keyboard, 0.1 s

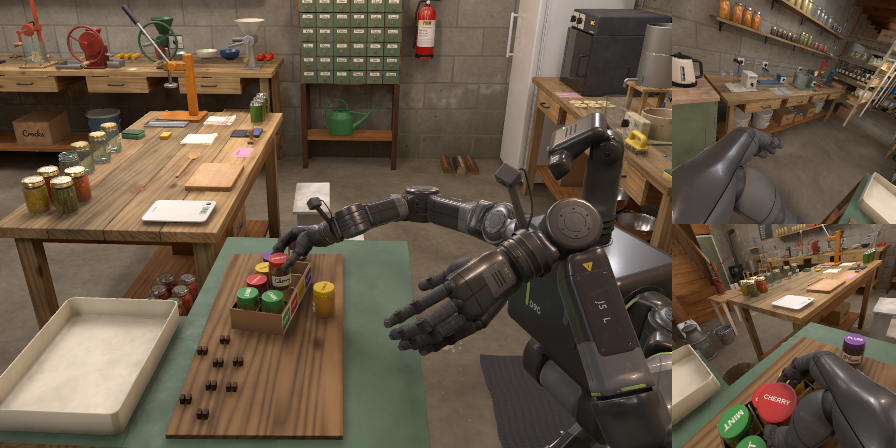R -138 706 1257, -66 71 -27, -38 0 93, 48, tips 15 15 124, 24 78 125, 6 79 125, -10 43 56, -22 42 51. L 99 425 638, -73 59 34, 46 5 89, 96, tips 15 12 123, 21 -106 124, 4 -106 125, -13 -107 122, -28 -104 102. Base. Camera 871, 0 43 90, 100 0 0

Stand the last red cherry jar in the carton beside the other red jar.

R> a1 f10 x15
